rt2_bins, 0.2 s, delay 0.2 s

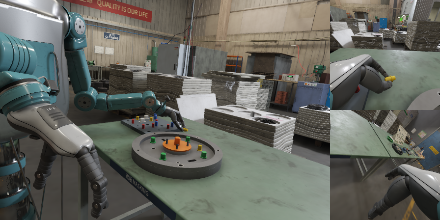R 473 -206 137, 0 0 -100, 100 0 0, 96, tips 15 -12 123, 21 106 124, 4 106 125. L 465 545 39, 67 -11 -74, -15 -99 0, 3, tips 15 -34 123, 16 -61 125, 7 -44 67. Base. Camera 693 -434 342, -31 93 -21, 94 34 9

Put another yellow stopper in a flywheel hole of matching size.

0 128 128 128 128 128 128 0 128 128 128 128 128 128 128 128 128 124 130 135 132 151 124 255 128 128 128 128 128 128 128 128 128 128 128 128
